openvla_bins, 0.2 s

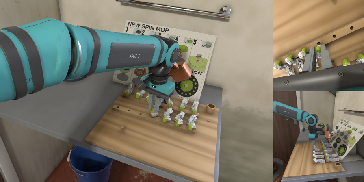R 63 62 765, -7 82 56, -82 -37 44, 13. Camera 545, 7 -83 -56

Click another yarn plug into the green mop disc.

128 103 114 126 152 144 1
